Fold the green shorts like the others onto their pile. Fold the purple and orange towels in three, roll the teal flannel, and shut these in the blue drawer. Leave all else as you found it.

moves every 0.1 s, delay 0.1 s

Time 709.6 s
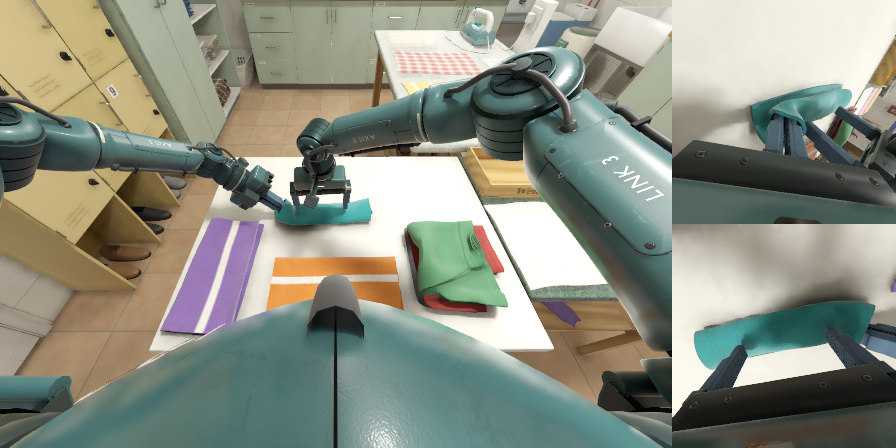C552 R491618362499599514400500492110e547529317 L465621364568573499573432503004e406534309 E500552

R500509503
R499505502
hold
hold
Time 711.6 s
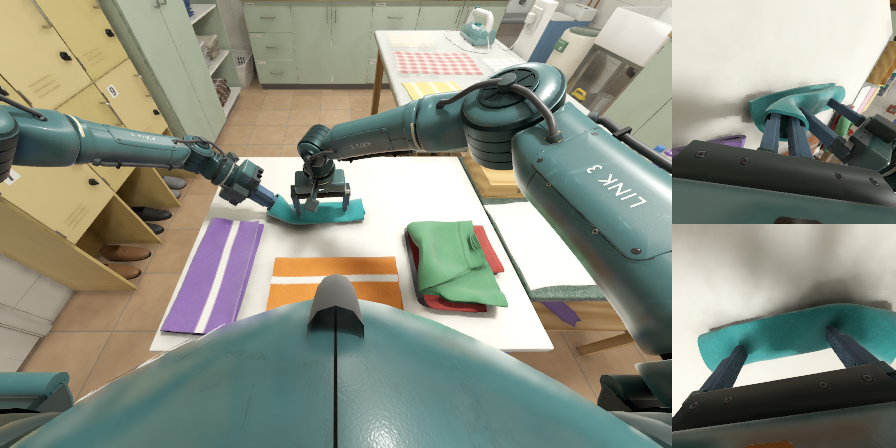C552 R491621363499599515400500492110e546532317 L460617364568573500573432502012e403531308 E500552

L490492500
L491492500
L492493500
L494495500
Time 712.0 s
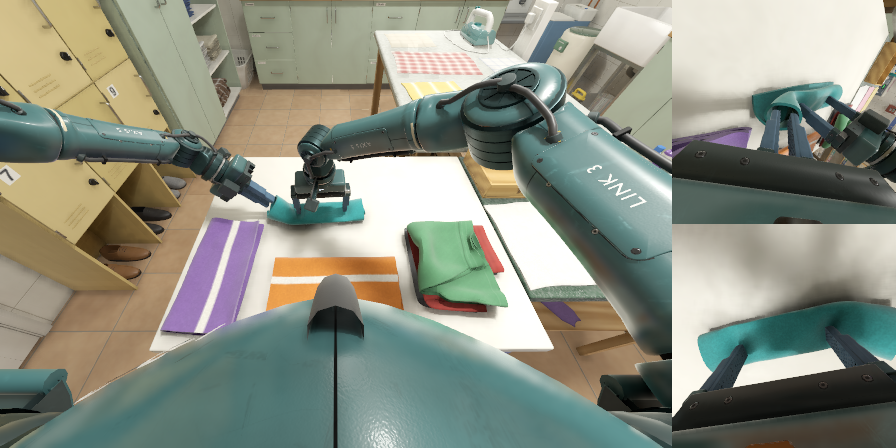C552 R491621363499599515400500492110e546532317 L456613364568573500573432503012e401529306 E500552

L496497500
L498498500
hold
hold
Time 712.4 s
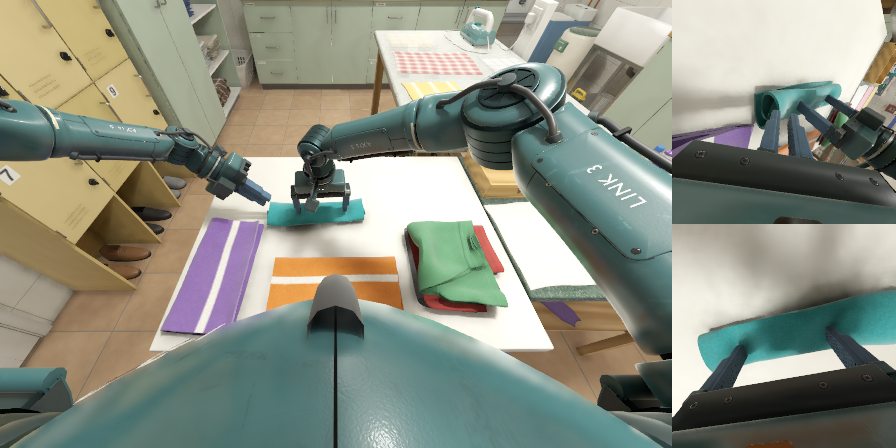C552 R491621363499599515400500492110e546532317 L454612364568573499573432503012e400528305 E500552

hold
R500499499 L498500501
R499497499 L496499503
R498495499 L494498504
R496495498500501500500 L493497505
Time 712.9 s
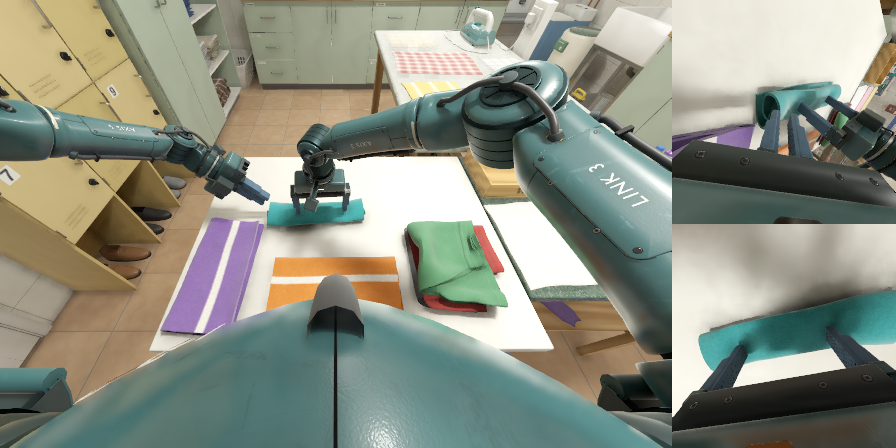C552 R491621362499599515400500492110e546532317 L453612364568573499573432503012e400528305 E500552

R494497496 L491497506
R493499496 L490497507
R493500496 L489498507
R494502497 L489498507e500506501
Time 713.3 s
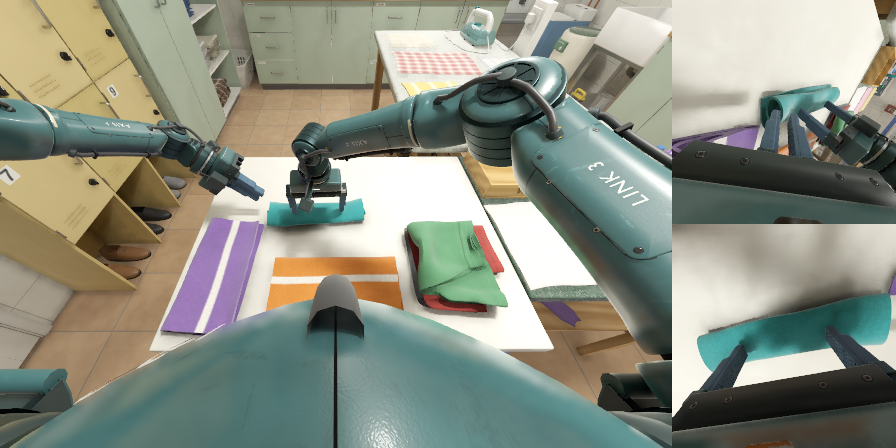C552 R488620361499599515400500493110e545531317 L449610367568573499573432503012e400529305 E500552

R496505498 L490499507e499508500
R498507500 L491500505e499508501
R500507501 L493500504e499506500
R500507500 L494500502
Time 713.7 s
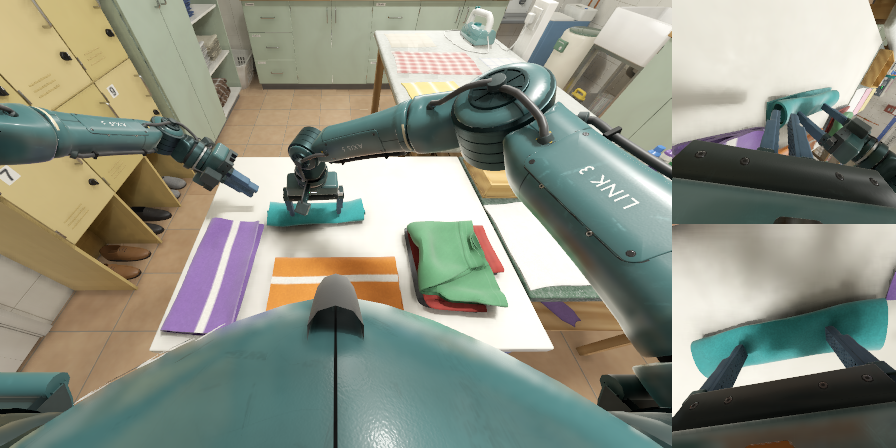C552 R487622361499599515400500493110e543532317 L445610369568573499573432503012e400532305 E500552

R500504500 L497500502
hold
hold
hold
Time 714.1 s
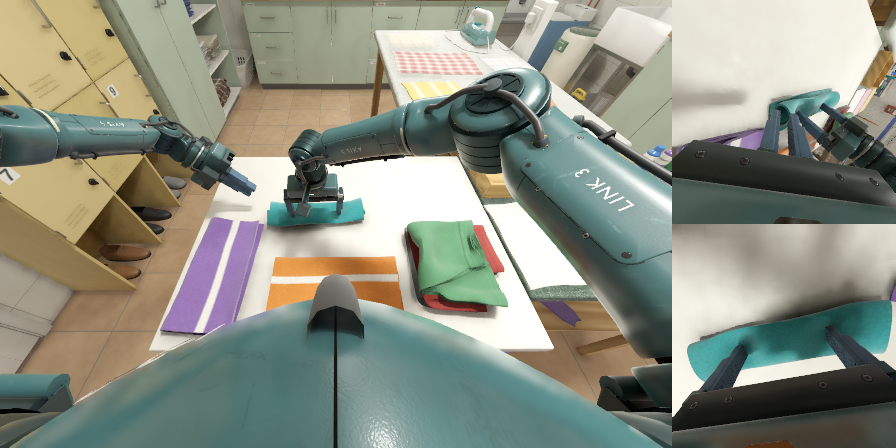C552 R487623361499599515400500493110e543533317 L444610370568573499573432503012e400532305 E500552

R500500503
R500500506
R500500508501501500500
R500501508
R500501509
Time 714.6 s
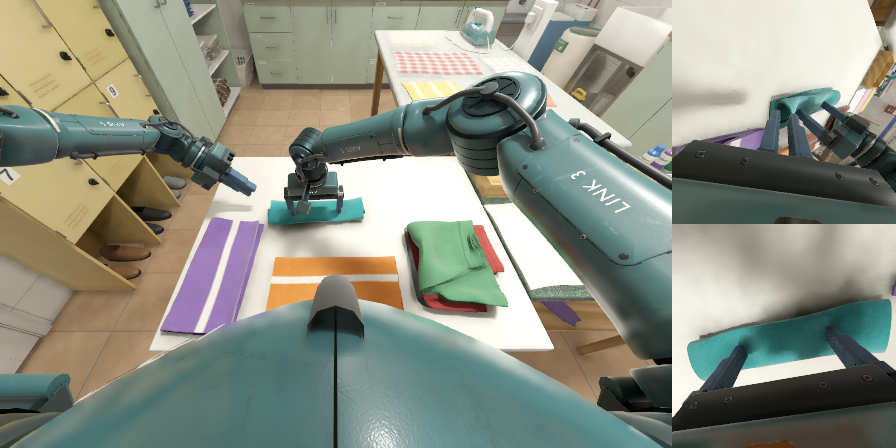C552 R487623363499599515400500494110e542534317 L444610370568573499573432503012e400532305 E500552

R500500508
R500500508
R500500508
R500500508
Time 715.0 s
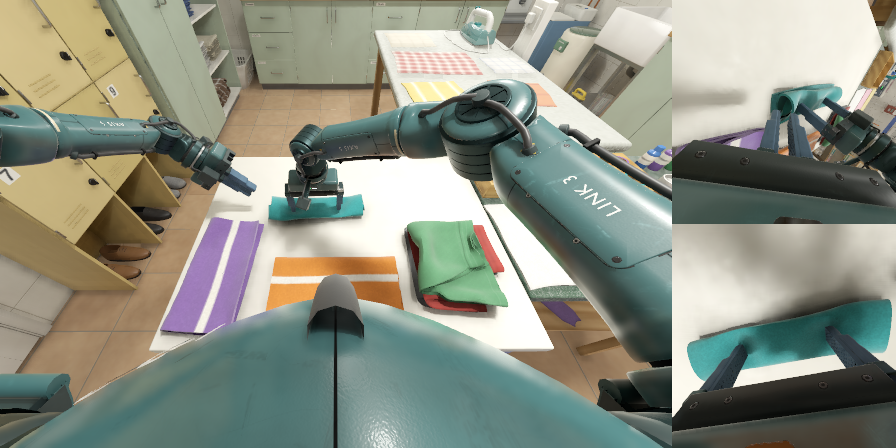C552 R487623366499599516400500494110e541536316 L444610370568573499573432503012e400532305 E500552

R500500508
hold
hold
hold
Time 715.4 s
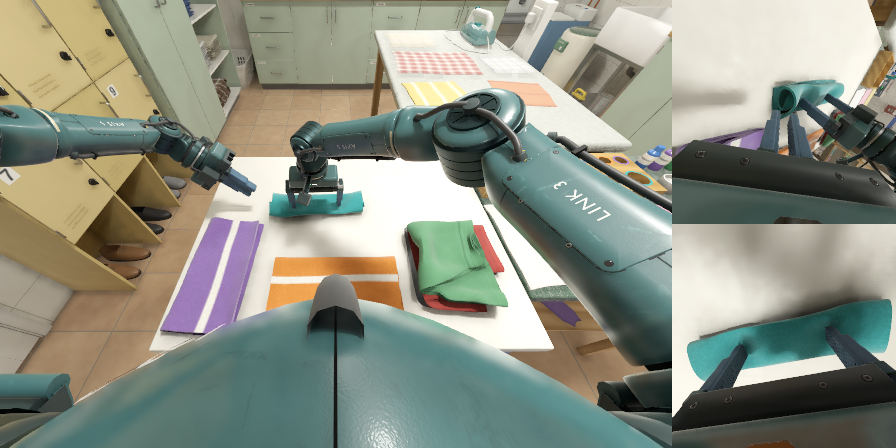C552 R487623369499599516400500494110e539538316 L444610370568573499573432503012e400532305 E500552

R500496501500499500500 L502498500501502502540
R500491501500498500500 L504496500503504503540
R500484500500497501500 L507493501506506504540
R501481500499496501500 L508492501508507504540
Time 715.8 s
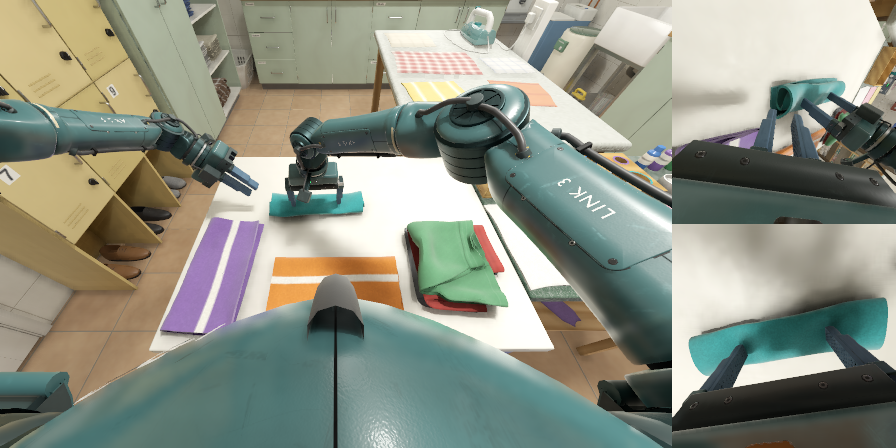C552 R487620369499599516400500492110e540537316 L445609370566575499575434498026e400531306 E500552

R501482500499494500500 L509492501509509505540
R502485500500494500500 L509494500509509506540
R501491500500496500500 L506497500506506504537
L502499500
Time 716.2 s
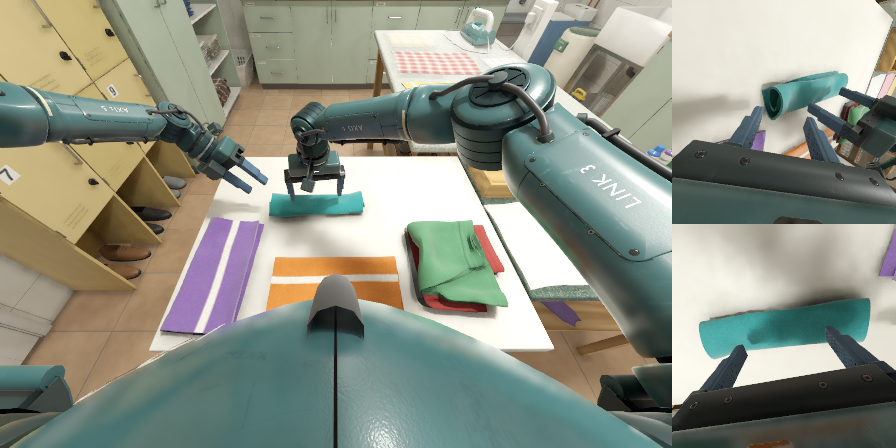C552 R487613369497599515401499485110e543532317 L449606370560580501578441481062e401526306 E500552

hold
L500500501500500500500
hold
hold
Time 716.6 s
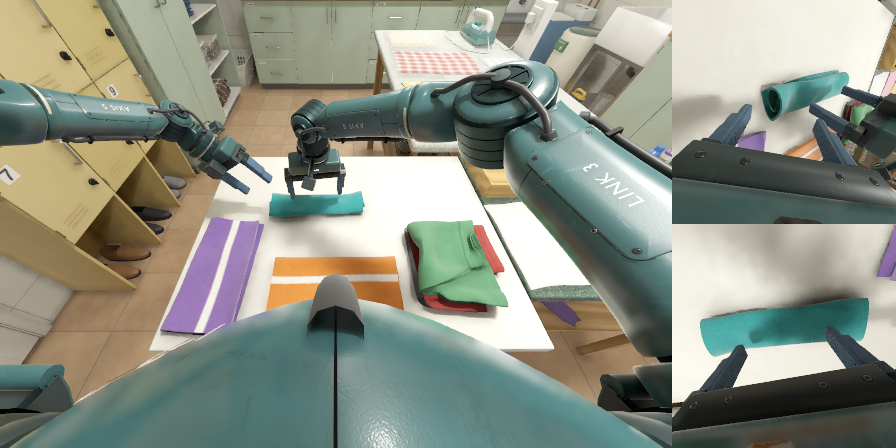C552 R487613369497599515401499484110e543532317 L449606370560580501579442480086e401525306 E500552

hold
R502498500500494501476 L503500499504505502500
R503496500501488501500 L507499499507510503500
R506495501501486502500 L509498500509513504500
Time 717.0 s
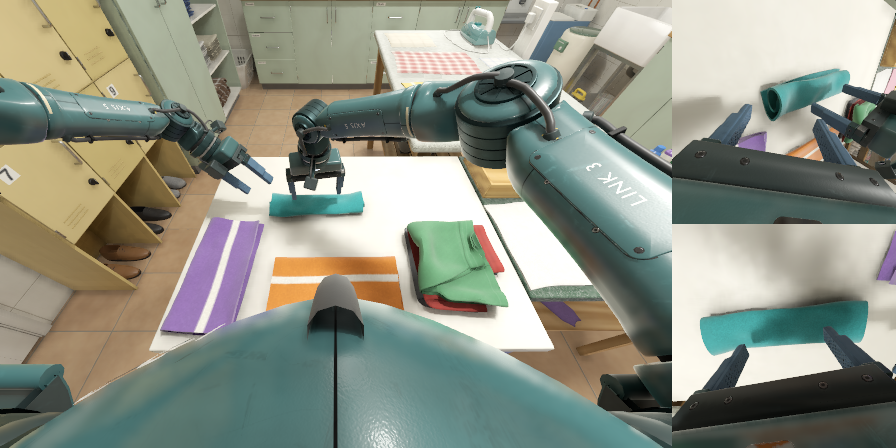C552 R488612369496599515402499479100e544532317 L450606370559581501578444474086e401525306 E500552

R506495501501486502500 L508498501509513504500
R508495502501486501500 L507499500509513504500e499501499
R508496502501486501500 L508498500509513504500
R509497501501486501500 L507499500509512504500
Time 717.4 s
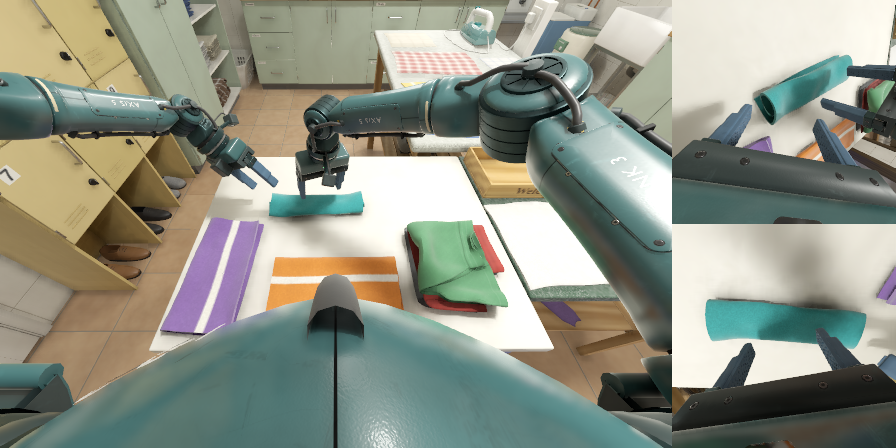C552 R491611369491598515409498459086e549530318 L453605370554584501575453453086e402524306 E500552

R510498501501486502500 L507499501509512504500
R509497501501486502500 L507500500509513504500
R509497502501486501500 L507499501509513504500
R509498501501487501500 L507499501509512504500e500503501
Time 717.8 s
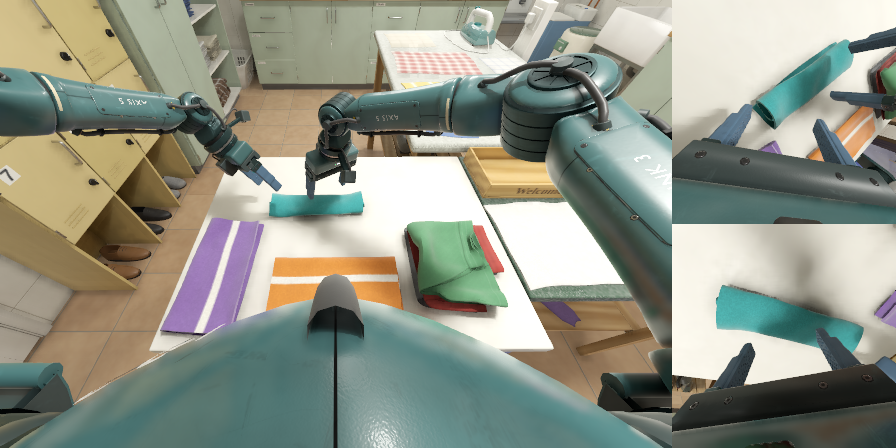C552 R494609370485598514419496442086e556530318 L456605370549587503567464434086e403523307 E500552

R509499501500487501500 L507499501509512504500
R508499501500486502500 L506501500508512504500
R506499501501486502500 L507500500508513504500
R506501501502486501500e508500499 L507501500508512504500
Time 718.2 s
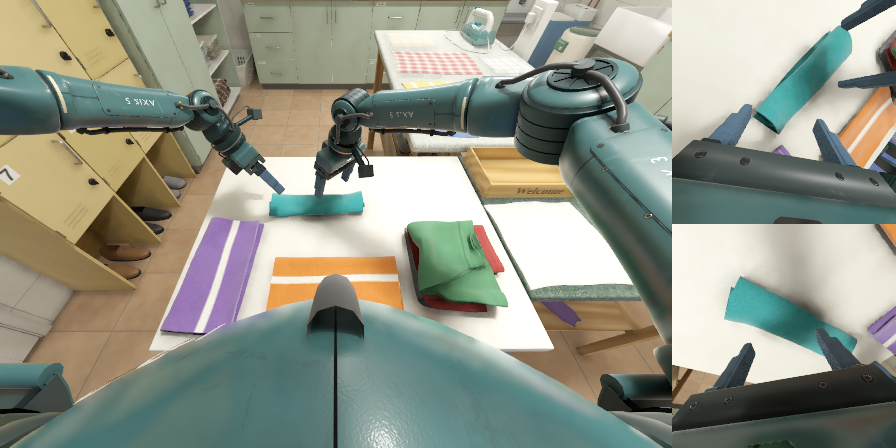C552 R498608371481598512432495427086e561531318 L459605371545589505555477420086e404523307 E500552

R505500501503485501500 L507500500507511504500
R505500502503485501500 L507501500506511505500
R505501501503485500500 L509502500505511505500e504505503
R504502501503485500500 L509503499505511504500e503506503
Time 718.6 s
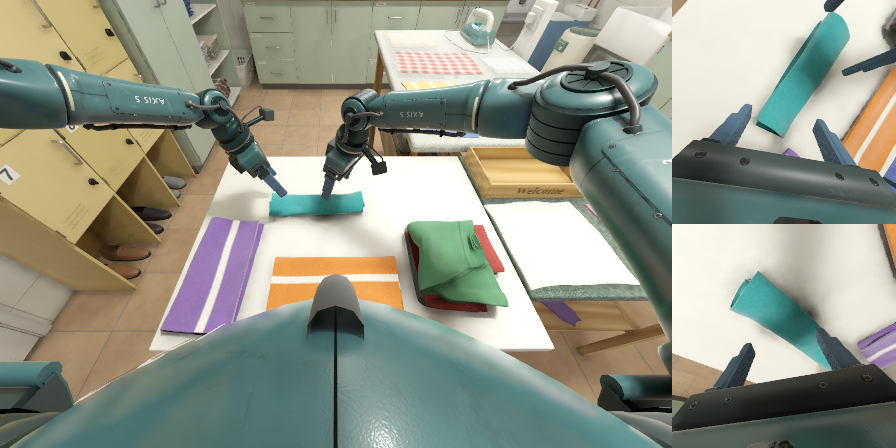C552 R500609371477597511449498414086e564531318 L462605371540591507542489410086e406522308 E500552

R504501502504484501500 L508504499505511504500
R504502502504484501500 L509504500506511504500
R504502501504485501500 L509505500506511504500
R503502501503485500500 L507505499505511504500
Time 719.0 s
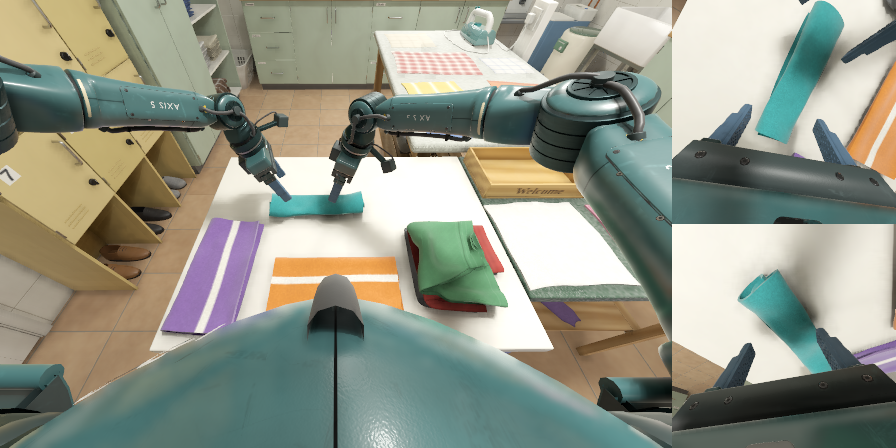C552 R502610371474596511470503405086e567533317 L466607371536593508527498404086e408524310 E500552

R502502501503485500500 L506506499505511504500
R501503500503485501500 L506506500505511505500
R502504500504485501500 L504507500505511504500
R501505500503488501500 L502508500505509503500
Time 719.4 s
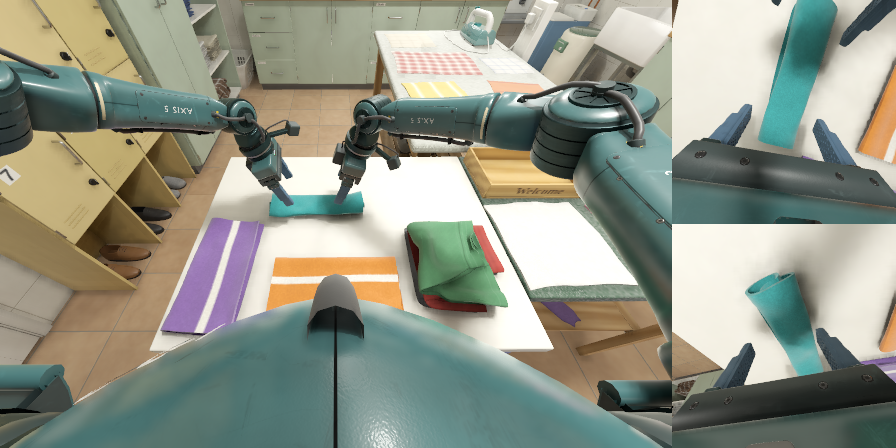C552 R503611372471595509492507401086e569536317 L469609371531595509511506401086e412524311 E500552

R500507500502491500500 L501510500503506502500
R500513500 L500515500502503502500
R500519500 L500519501
R500523501500500500500 L500523500500500500500
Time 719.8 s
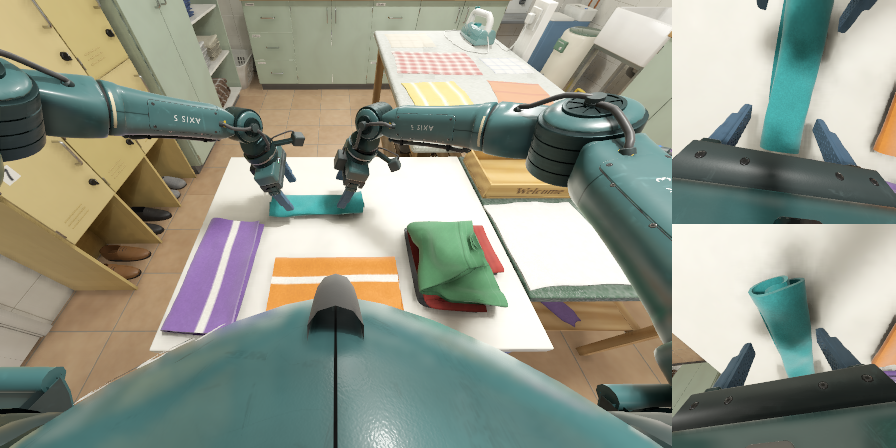C552 R503615372470595508503510400086e569539317 L469614371529595511503511401086e413526312 E500552

R500523501 L500522500
R500519500 L500518500
R500514500 L500513500
R500507500 L500507500
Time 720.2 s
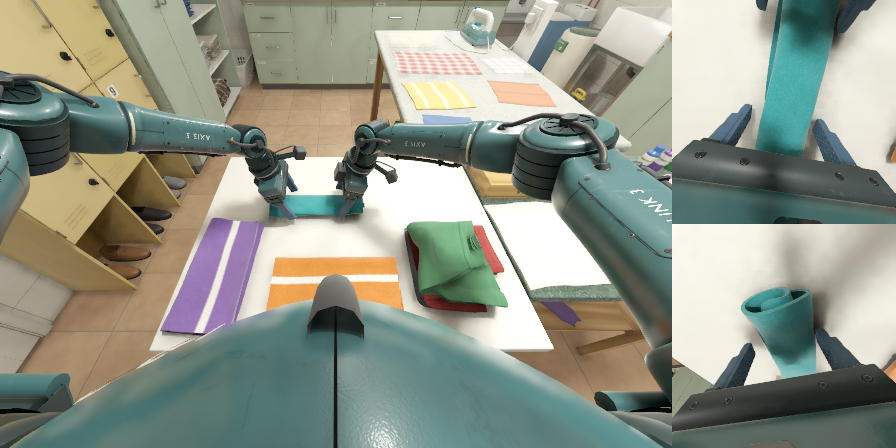C552 R503623372470595508503509400086e567544317 L469623371529595511503510401086e415531313 E500552

hold
hold
R500500497500500500485 L499500497499500500485
R500500495 L499501495
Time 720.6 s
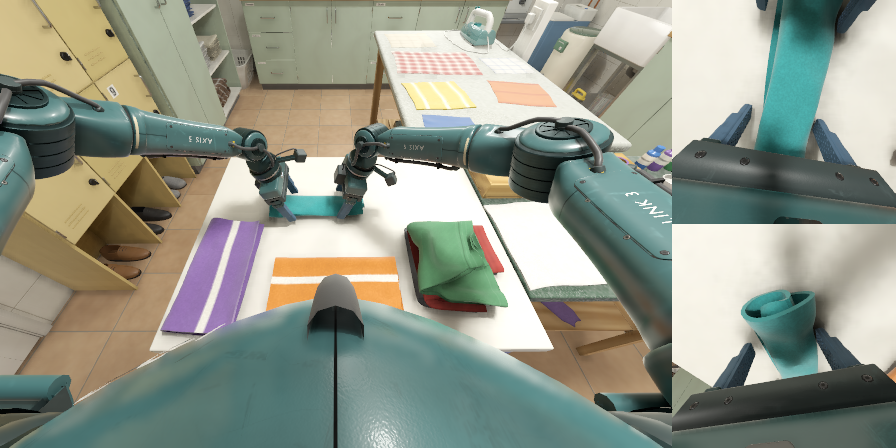C552 R503625372470595508503510401086e567545317 L469624371529595511503510401086e415532313 E500552

R500500496 L499501496
R500500498
hold
hold
hold
